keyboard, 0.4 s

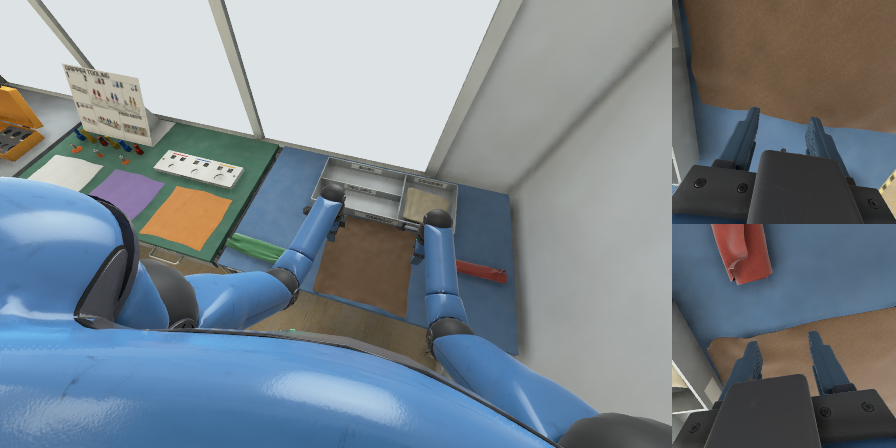R 287 839 374, 0 100 1, -29 1 -96, 54. L -9 838 464, 0 100 1, -29 1 -96, 54. Base. Camera 898, 0 86 51, 100 0 0

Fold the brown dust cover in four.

R> a2 r10 s37 L> a22 r9 s31
